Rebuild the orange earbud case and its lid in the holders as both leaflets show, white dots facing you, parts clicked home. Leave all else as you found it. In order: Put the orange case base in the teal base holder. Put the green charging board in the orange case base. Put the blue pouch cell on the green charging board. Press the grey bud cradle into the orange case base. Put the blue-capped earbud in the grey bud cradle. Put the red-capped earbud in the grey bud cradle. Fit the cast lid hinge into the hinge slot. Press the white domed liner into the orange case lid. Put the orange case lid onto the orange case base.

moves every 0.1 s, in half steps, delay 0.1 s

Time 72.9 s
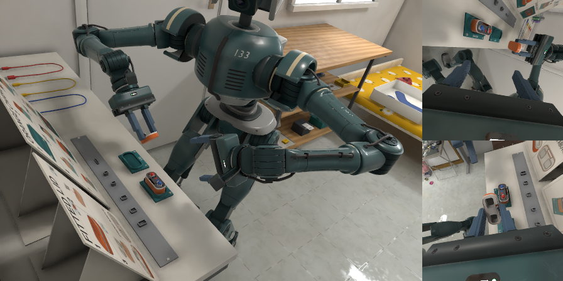C536 R484631431558557442428502431029e417614529 L514627411437546562469411534088e619602403

R522462497453496455500 L465478523545496543500e492568506
R522464497453498457500 L467478525545496541500e486590512
R518468498461498463500 L457482533531498527500e474580509
R512474498469498471500 L445488543514498514500e462560503
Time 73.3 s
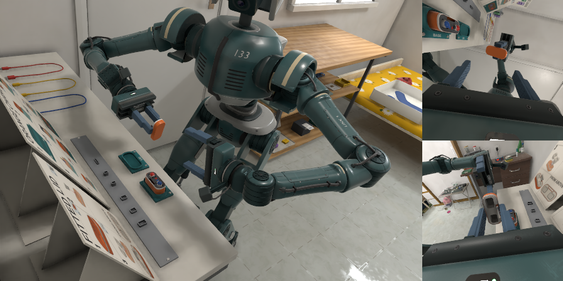C536 R489623430571515431430501428029e423631536 L506622416427505569497400503088e616618404

R506486498482498482500 L445494545e462542499
R502496500494500494500 L459498537e468532501
L478498521e482518500
L492500508
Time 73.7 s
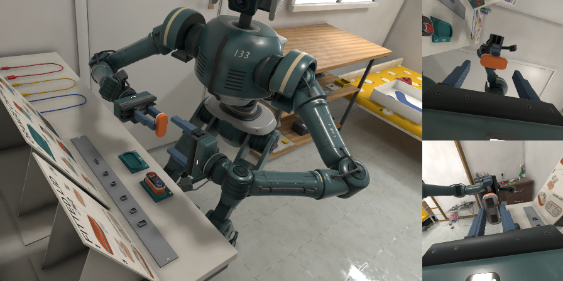C536 R490621430572500431431500428029e426637537 L496621424427500568500400500088e610625404

hold
hold
L486498512e488510500
L475494525502502498500e476520501
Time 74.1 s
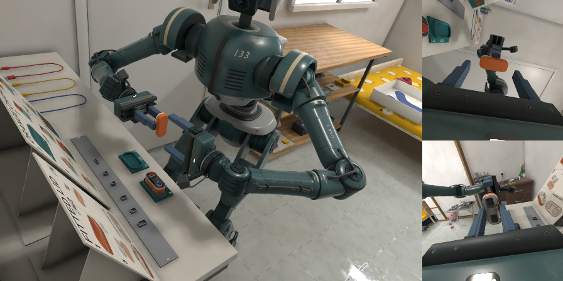C536 R491621430572501431431500428029e426637537 L496621425427500568500400500088e609625404

L473496527e474522501
L478498521e480518502
L488500510
L496500504
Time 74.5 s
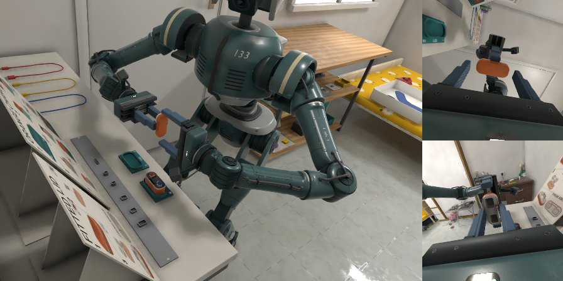C536 R491621430572501431431500428029e426637537 L491620430428500569499400499088e604629404

hold
L500500500500500500460
L500500500500500500460
L500500500500500500460
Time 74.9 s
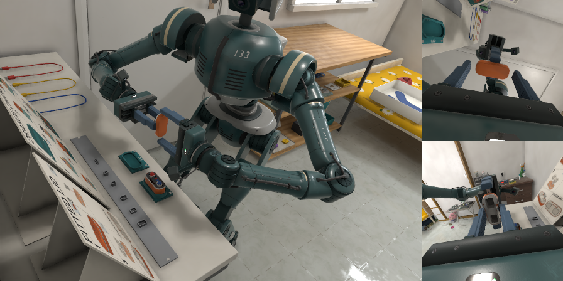C536 R491621430572501431431500428029e426637537 L490620430428500569499400499077e604629404

L500500500500500500460
L500500500500500500490
L500500500500500500490
L500500500500500500490
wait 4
R500500500500500500516
hold
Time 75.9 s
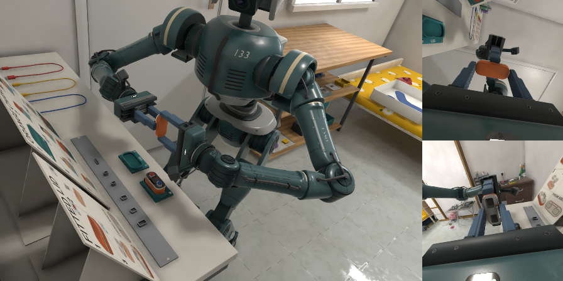C536 R491621430572501431431500428029e426637537 L490620430428500569499400499067e604629404

hold
hold
hold
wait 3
R484500514
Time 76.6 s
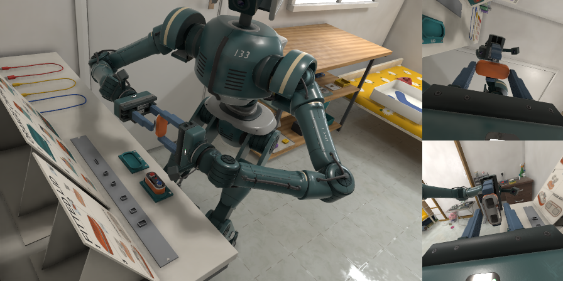C536 R491621430572501431431500428045e426637537 L490620430428500569499400499067e604629404

R467500531 L500500498498500498500
R449500549 L498508494488500488500e496490494
R437500560 L498516490475502477500e490472484
R434500564 L496522486465504467500
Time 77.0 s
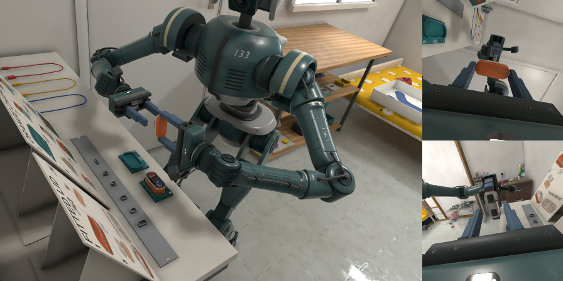C536 R483621438572501431431500428045e426636549 L490621429428508569494400505067e603626403

R435500562 L498526480457504461500
R449500549 L499528476453504459500
R463500535 L499528474453504457500
R480500518 L501528472453504457500
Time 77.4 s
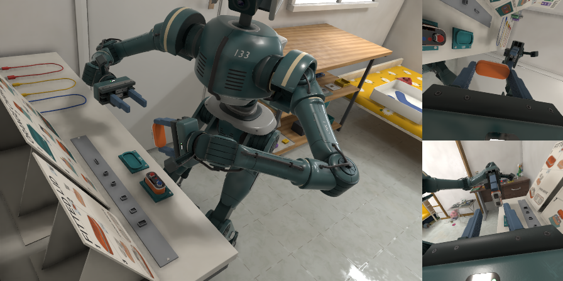C536 R470621449572501431431500428045e427632562 L490627425438548562468412535067e596613397

L501526472453504457500
L503524474453504457500e442432487
L503522474453504457500
L505522474453506457500
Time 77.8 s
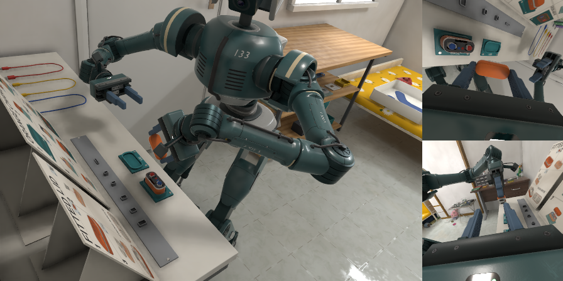C536 R469621451573501431431500427045e427632563 L490632420461582541446443562067e584599394

L505522474453506457500
L507518476455504459500
L508518480457504461500
L504526480469502473500
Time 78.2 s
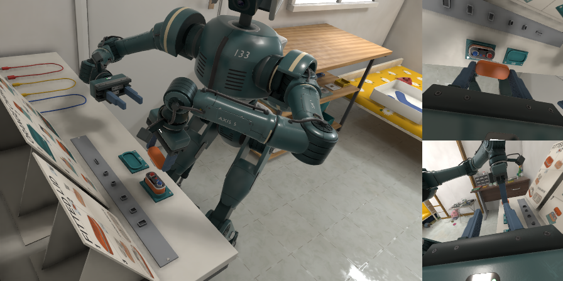C536 R469621451573501431431500427045e427632563 L492637414490599511437485576067e569590396

L498534482484502486500
L498538488
L500538496498500498500e498508500
L500526500500500500500e498506500
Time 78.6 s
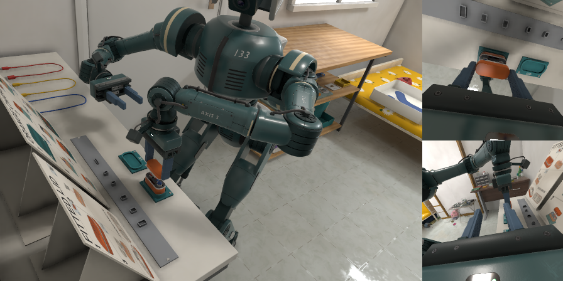C536 R469621451573501431431500427045e427632563 L492644411500600500437500578067e566591397

hold
hold
hold
hold
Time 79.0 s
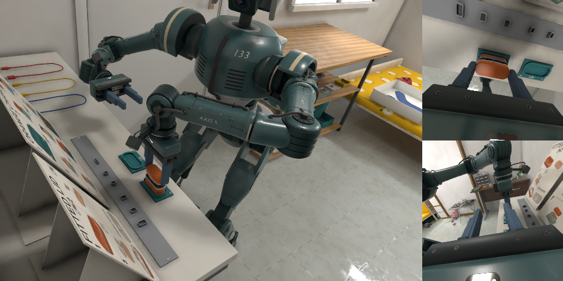C536 R469621451573501431431500427045e427632563 L492646411500600500437500578067e566591397

hold
R498502500
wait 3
L500506500
L498514498500500498500
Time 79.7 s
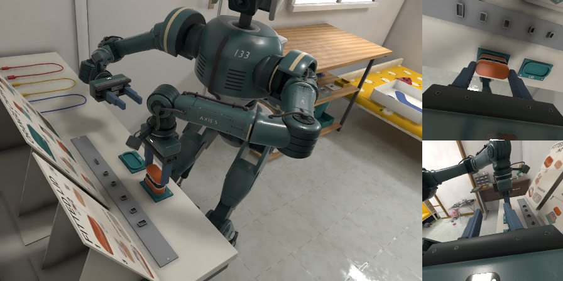C536 R469621451573501431431500427045e427632563 L492646411500600500437500578067e566592397

L498518498
L500516500
hold
hold
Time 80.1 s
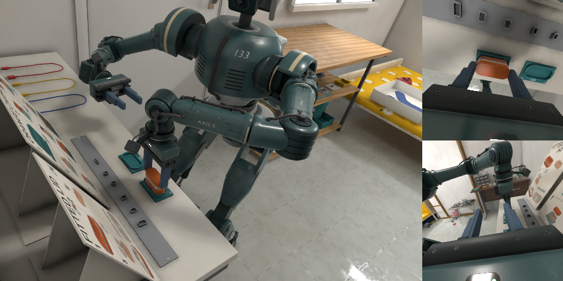C536 R469621451573501431431500427045e427632563 L491649411500600500437500578067e565593397

L500502500
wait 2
L500508500
L500516500
L500522500
L500526500
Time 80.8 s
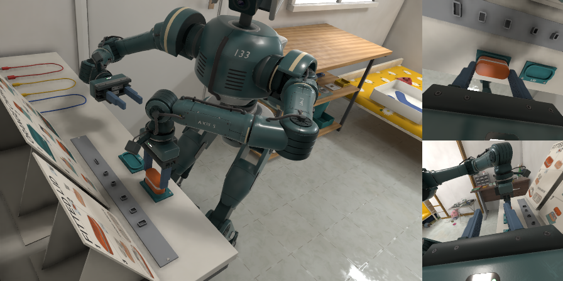C536 R469621451573501431431500427045e428632563 L491650411500600500437500578067e565593397

hold
hold
L500514500
L500506500
L500498500
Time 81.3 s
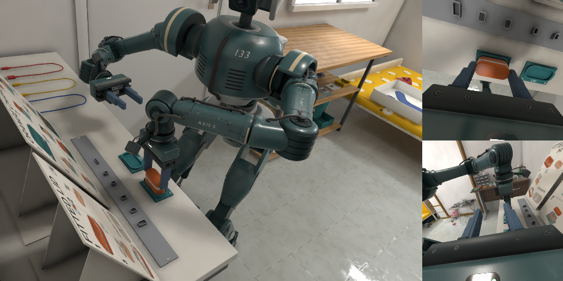C536 R469621451573501431431500427045e428632563 L491650411500600500437500578067e565594397

L500492500
L500490500
hold
hold
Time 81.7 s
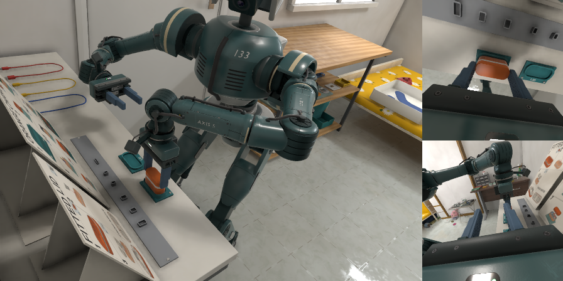C536 R469621451573501431431500427045e427632563 L491649411501600500437500578067e565593397

hold
L500504500
L500508500500502500512
L500508500
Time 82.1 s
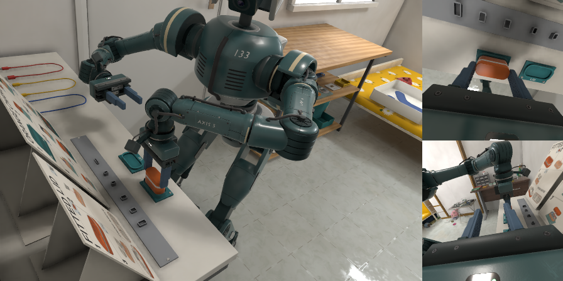C536 R469621451573501431431500427045e427632563 L491649411501600500437500578067e565593397

L500504500500500500500
hold
hold
hold
L502476500
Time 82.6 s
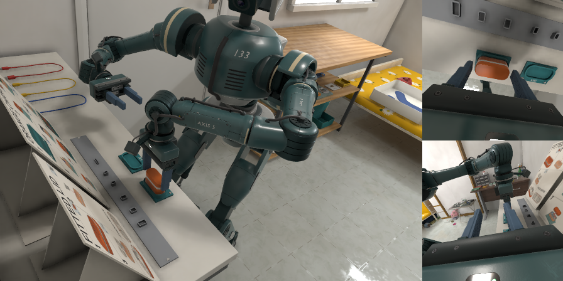C536 R469621451573501431431500427045e427632563 L491650411501600500438500578079e565594397

L504450498500500500531
L518428494e522460497
L538422487
L558424483
